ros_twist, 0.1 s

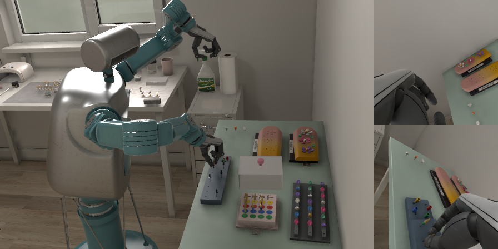R 479 -199 47, 5 3 -100, 89 46 6, 0, tips 15 38 125, 16 55 125, 7 43 71. L 515 83 336, 0 0 -100, -100 0 0, 7, tips 18 -31 106, 18 -63 108, 7 -43 74. Base. Camera 338 -1524 879, 4 89 -45, 99 -9 -9

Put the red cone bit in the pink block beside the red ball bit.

right_twist: {linear: {x: 0.000, y: 0.000, z: 0.009}, angular: {x: 0.00, y: 0.00, z: 0.00}}
right_gripper: {position: 0.000}
right_thumb: {thumb_x: 0.000, thumb_y: 0.000, thumb_z: 0.000}
right_index: {index_x: 0.000, index_y: 0.000, index_z: 0.000}
right_middle: {middle_x: 0.000, middle_y: 0.010, middle_z: -0.009}
left_twist: {linear: {x: 0.000, y: 0.000, z: 0.000}, angular: {x: 0.00, y: 0.00, z: 0.00}}
left_gripper: {position: 0.007}
left_thumb: {thumb_x: 0.000, thumb_y: 0.000, thumb_z: 0.000}
left_index: {index_x: 0.000, index_y: 0.000, index_z: 0.000}
left_middle: {middle_x: 0.000, middle_y: 0.000, middle_z: 0.000}
cmd_vel: {linear: {x: 0.000, y: 0.000}, angular: {z: 0.00}}
